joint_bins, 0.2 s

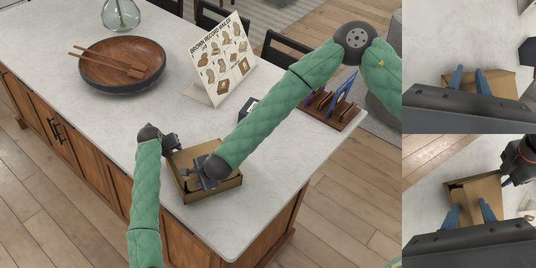R joints 116 -2 -128 101 73 -55 32, 755 198 1038, 53 0 -85, 83 -19 52, 45. L joints 60 35 -57 77 85 -72 14, 955 167 968, 15 -55 -82, -34 -81 47, 30. Torso joints 761. Base. Camera 141 614 2049, 56 -39 -73, -58 -82 0

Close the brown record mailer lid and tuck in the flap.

122 127 128 129 111 119 138 104 128 128 128 128 128 128 128 69 129 128 128 128
